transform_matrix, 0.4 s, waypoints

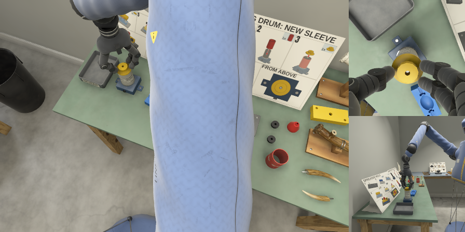R 763 149 145, 0 0 -100, 65 -76 0, 39, tips 0 -31 177, 15 30 178, -15 30 178. Base. Camera 285 -169 901, 38 10 -92, 21 -98 -2
matrix: 0.757 0.653 -0.004 0.763 0.653 -0.757 0.002 0.149 -0.002 -0.004 -1.000 0.145; gripper: 0.039; thumb: 0.000 -0.031 0.177; index: 0.015 0.030 0.178; middle: -0.015 0.030 0.178
base: 0.000 0.000 0.000

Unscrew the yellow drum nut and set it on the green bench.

matrix: 0.983 -0.182 -0.009 0.765 -0.182 -0.983 0.003 0.150 -0.009 -0.001 -1.000 0.147
base: -0.001 0.000 0.000
